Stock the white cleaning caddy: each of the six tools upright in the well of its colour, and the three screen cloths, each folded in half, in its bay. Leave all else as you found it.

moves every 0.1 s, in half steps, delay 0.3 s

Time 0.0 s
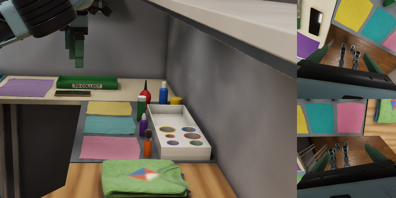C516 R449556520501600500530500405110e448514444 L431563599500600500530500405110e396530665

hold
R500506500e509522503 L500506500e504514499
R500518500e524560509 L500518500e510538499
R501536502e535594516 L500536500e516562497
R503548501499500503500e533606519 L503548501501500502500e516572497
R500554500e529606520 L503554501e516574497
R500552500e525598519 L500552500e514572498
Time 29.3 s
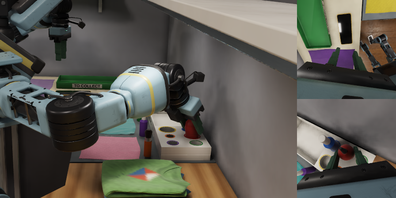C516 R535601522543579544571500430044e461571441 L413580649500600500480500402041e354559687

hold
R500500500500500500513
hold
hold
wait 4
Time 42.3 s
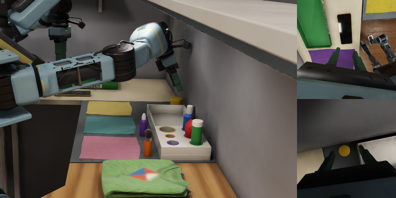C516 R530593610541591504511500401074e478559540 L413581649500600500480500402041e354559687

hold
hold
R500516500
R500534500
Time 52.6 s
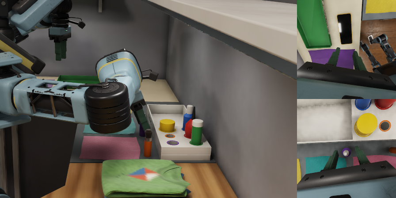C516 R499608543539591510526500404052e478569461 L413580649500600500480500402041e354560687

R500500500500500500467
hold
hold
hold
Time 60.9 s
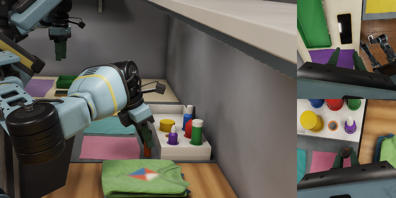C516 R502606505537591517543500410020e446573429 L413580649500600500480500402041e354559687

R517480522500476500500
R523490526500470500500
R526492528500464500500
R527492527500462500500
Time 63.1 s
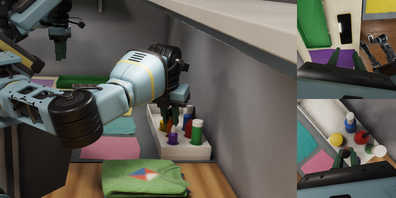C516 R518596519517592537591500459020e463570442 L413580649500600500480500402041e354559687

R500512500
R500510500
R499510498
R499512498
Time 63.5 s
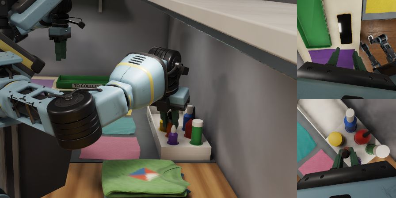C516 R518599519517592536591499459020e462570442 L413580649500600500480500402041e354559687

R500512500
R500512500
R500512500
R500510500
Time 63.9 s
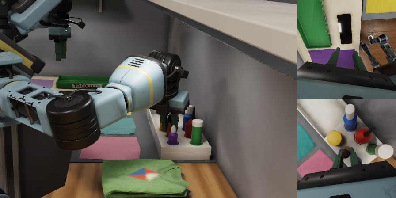C516 R518601519517592536591499459020e462570441 L413580649500600500480500402041e354559687

R500506500
hold
hold
R500502500500500500512
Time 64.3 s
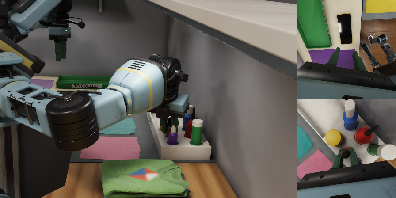C516 R518603519517592536591499459020e461571441 L413580649500600500480500402041e354559687

hold
hold
hold
hold
hold
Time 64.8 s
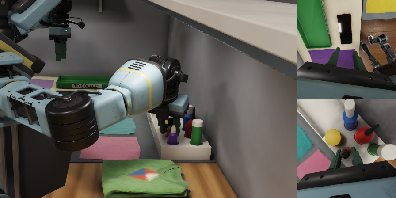C516 R518603519517591537591499459032e461571441 L413580649500600500480500402041e354559687

R496480489 L503502495500504500485
R489458478 L507504489500510500500e508492498
R477436467500498500500e492494494 L512504484500514500500e507484496
R464428465498496501494e483492486 L512504479500518500500e506478494
R445434480496492501500 L515508474500522500500e510478493
R429450500494486500500 L518510471500524500500e514478491
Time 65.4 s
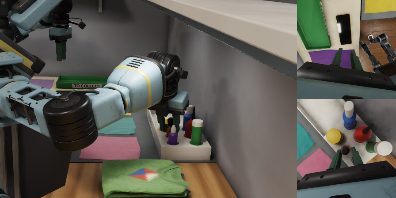C516 R517599517518591537591499459032e460570440 L414581648500600500477500403026e355559687

R412474520490482501500 L520510471500526500500e517474488
R400488536488478502500 L520508471500526500500e519476488
R397496547488476502500 L518508469500526500500e524486488
R397500553486474502500 L518510471500526500500e528496489
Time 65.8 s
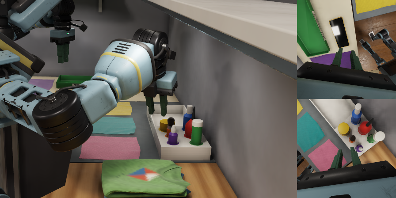C516 R506586513516592535593498464026e457569437 L417582643500600500462500407026e357554685

R402502562486474502500 L518510471500526500500
R409502571486474502500e552470557 L520510471497524499500
R416504579486472502500e561462575 L520510471497524499500
R424504585487472500500e564456595 L518510471500526500500
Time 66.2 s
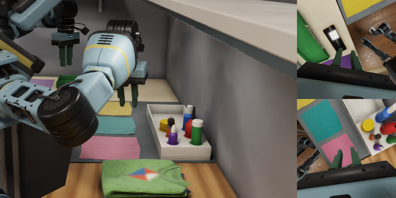C516 R484584521510595528598496480026e461567440 L421584637500600501445500417026e362551682

R432506591488474502500 L518510471500526500500
R442506594488476502500 L520510471500526500500
R452508599488476502500 L520510471500526500500
R457510602488474502500e535470638 L518510471500526500500
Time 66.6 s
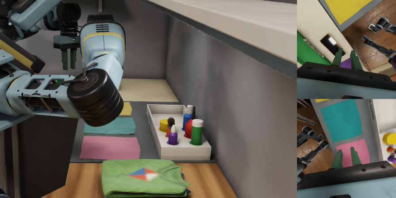C516 R466585538505598520600495501026e473560456 L425586630500600500430500429026e369551680

R461510603488476502500e520470636 L518510471500524500500
R463508602489476499500 L516508472499524498500
R466508599489478499500 L515506474499522498500
R470510589490480501500 L512506479500518500500
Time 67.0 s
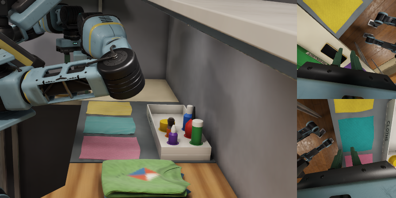C516 R455587558501599510598497519026e484553485 L429589624500600500418500443026e375553677

R477514566494484500500 L510506484500512500500
R485516540497490499500 L505504490500508500500
R493510519500496500500 L503500495
L501500497
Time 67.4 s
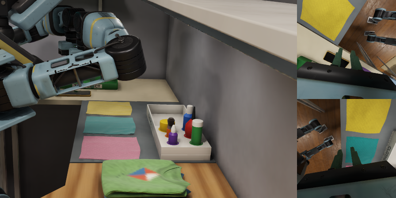C516 R449588577500600502594499533026e484549512 L432590619500600500410500456026e381554674

R502500499
hold
hold
hold
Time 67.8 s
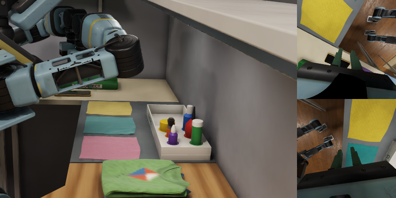C516 R446591585500600500592500539026e483550519 L433591617500600500408500461026e382554673

B501499496
B504497483
B508495466
B513492451
B516489440
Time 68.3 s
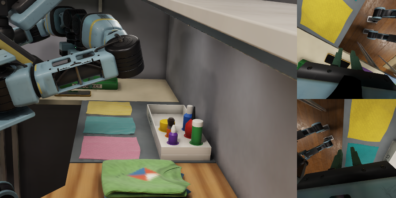C516 R446591584500600500592500539026e483550518 L433591617500600500408500461026e383554673

B517488434
B516488433
B515489438
B513491448
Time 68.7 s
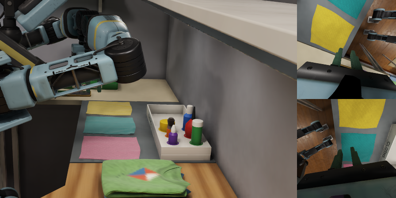C516 R457591571500600500596500526026e485550501 L448591605500600500404500473026e406554667

B510494462
B505497479
hold
hold
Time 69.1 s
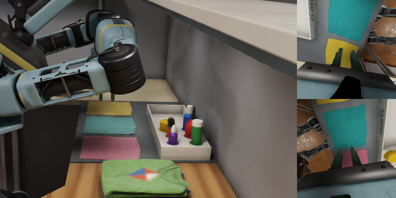C516 R469591550500600500600500508026e483550476 L467591585500600500400500492026e436554654

hold
hold
hold
hold
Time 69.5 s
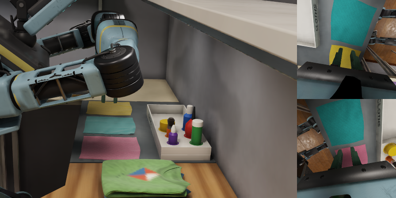C516 R471591546500600500600500505026e482550471 L469591581500600500400500495026e441554651

hold
R500518500 L500518500e497496503
R502538499 L502538499e494492506
R503554501 L503552501
R503558501 L503558501
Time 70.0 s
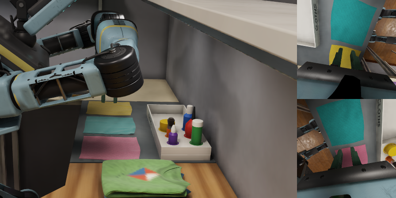C516 R471591546500600500600500505026e482550471 L469591581500600500400500495026e441554651

R502552499 L503552501
R502536499 L502536499
R500518500 L500518500
hold
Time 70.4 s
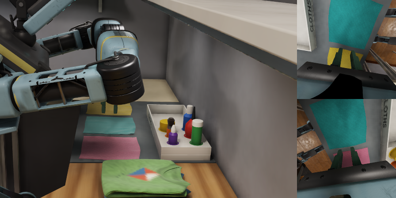C516 R471601546500600500600500505026e484555471 L470601581500600500400500495026e441556652

hold
hold
hold
R497508499 L497512497
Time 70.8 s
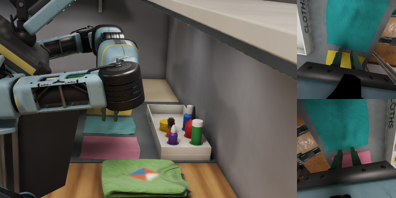C516 R472606546500600500600500505026e484558471 L470606581500600500400500495026e441559653

R496524495500498500500 L495536491500498500500
R498536494500496500500 L494550489
R501536496 L496548493502498499500
R499526498 L497536497
R499516498 L499520498
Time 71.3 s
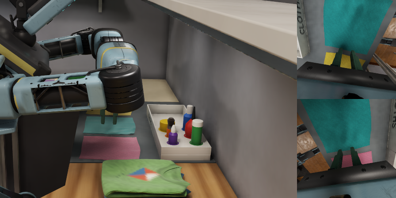C516 R471609545500600500600500506026e484560470 L469611580500600500400500494026e442561652

R500508500 L500508500
R500506500 L500506500
R500506500 L500506500
R500506500
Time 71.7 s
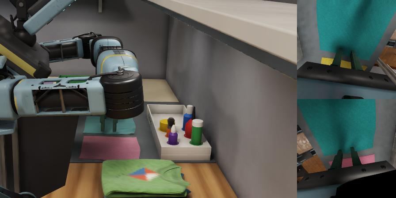C516 R471614545500600500600500507026e485563470 L469617579500600500400500494026e443565652

R500506500
R500506500
hold
hold
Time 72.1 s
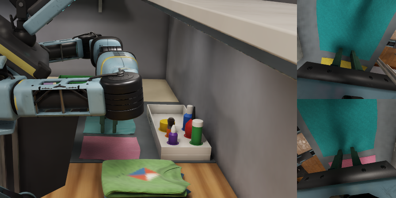C516 R471615545500600500600500506026e485564469 L469617579500600500400500494026e443565652

R500504500500500500490 L500506500498500501490
R500506500500500500490 L500508500498500501490
R502506499500500500490 L501508502500500500490
R501506497499500503492 L501508502500500500492
R501504497499500503493 L501506502500500500492
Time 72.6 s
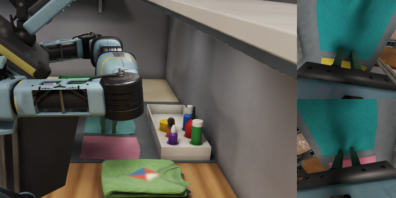C516 R471615545501600500600499506017e485564469 L468617579500600500400500494017e443565652

R501504497500500500500
hold
R499502498 L501504502500500500495
R500500500
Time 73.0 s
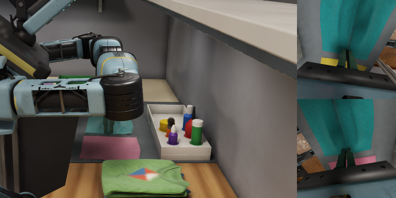C516 R471615545500600500600500507005e485564469 L468617579500600500400500494007e443565652

L501502502
hold
R501500497
hold
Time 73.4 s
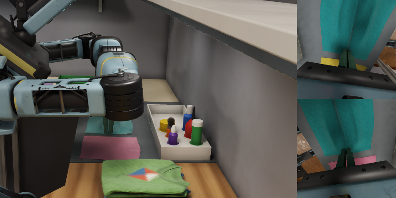C516 R471615545500600500600500507005e485564469 L468617579500600500400500494002e443565652

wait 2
R502498499 L501498502
R502480499 L501480502
R500458500 L501458502
R500436500500500500495 L501434502
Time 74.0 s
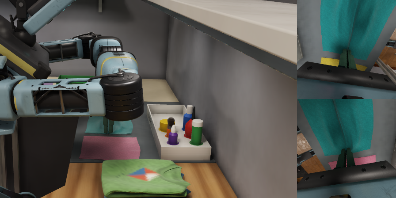C516 R471615545500600501600500507004e485564469 L468617579500600500400500494002e442565652

R503422501 L502422499
R511418503499500496500 L509418501501500497500
R525424505499500492500e490452507 L522422504501500491500e494452489
R549440508501500483500 L546436506501498483500
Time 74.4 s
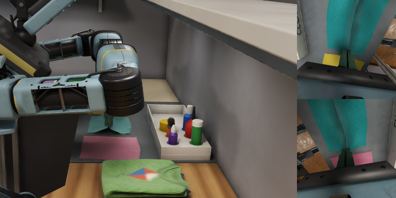C516 R471607545500600500600500506002e484560469 L469609579500600500400500494002e442561652

R570458509502498474500 L570452509502498474500
R588472512503498470500 L588466512503498470500
R598478511502498468500 L596474512502498468500
R602484512501498470500e497488505 L598480513501498470500e501490491
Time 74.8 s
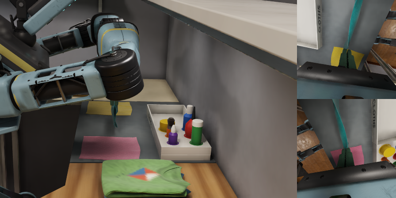C516 R477591546507600500600493506002e483551470 L474593580507600500400507493002e441552650

R600488512502500472500e498490507 L598486513502500472500
R593494510502500474500e499496504 L594492512502500474500
R587500510502498479500 L587500510502498479500
R583504509501498483500 L583506509501498483500
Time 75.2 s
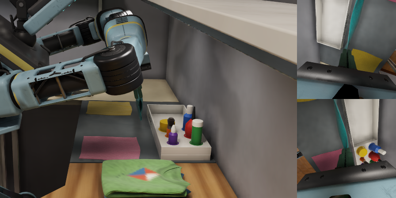C516 R496586548528596502596472508002e482548472 L494587582528596502404528492002e442550648

R583508509501500485500 L581510510501500485500
R580512508502500487500 L579514511502500487500
R576514507501498489500 L574516510501498489500
R561514506501498491500 L561516506499500492500
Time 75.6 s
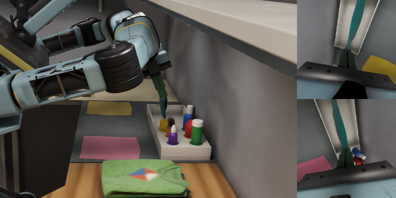C516 R513585550541591503591459508002e482549474 L510586584541591503409541492002e445551644

R544512505 L544512505500500494500
R524506503 L522508504
R507502502499500498500
R500502500
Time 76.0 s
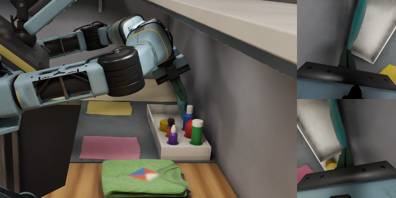C516 R531587552548587504587452508002e484552477 L528588586548587504413548492002e448554639

hold
hold
R500500500
L500500500
